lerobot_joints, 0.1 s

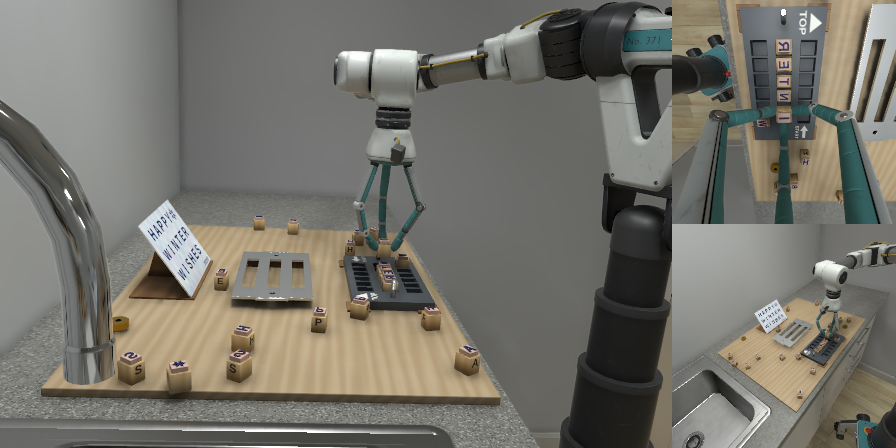R joints 65 62 -71 119 -102 93 -71, 394 -224 77, 0 0 -100, 58 -81 0, 21, tips 0 -19 199, 17 9 199, -10 6 198. Torso joints 461. Base. Camera 935 611 360, -45 -86 -25, -89 46 5
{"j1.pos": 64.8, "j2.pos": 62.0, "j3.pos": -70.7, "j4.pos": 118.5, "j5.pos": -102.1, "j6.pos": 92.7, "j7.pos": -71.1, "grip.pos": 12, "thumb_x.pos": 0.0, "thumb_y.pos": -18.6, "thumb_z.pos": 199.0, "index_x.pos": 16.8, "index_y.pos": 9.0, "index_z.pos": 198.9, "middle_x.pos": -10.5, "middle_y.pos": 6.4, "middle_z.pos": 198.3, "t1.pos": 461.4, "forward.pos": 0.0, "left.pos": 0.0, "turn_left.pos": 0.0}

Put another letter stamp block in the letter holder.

{"j1.pos": 63.5, "j2.pos": 62.5, "j3.pos": -71.1, "j4.pos": 118.7, "j5.pos": -103.4, "j6.pos": 91.2, "j7.pos": -69.9, "grip.pos": 3, "thumb_x.pos": 0.0, "thumb_y.pos": -11.3, "thumb_z.pos": 197.1, "index_x.pos": 8.8, "index_y.pos": 2.0, "index_z.pos": 195.9, "middle_x.pos": -4.9, "middle_y.pos": 3.5, "middle_z.pos": 196.2, "t1.pos": 461.4, "forward.pos": 0.1, "left.pos": -0.2, "turn_left.pos": 0.0}
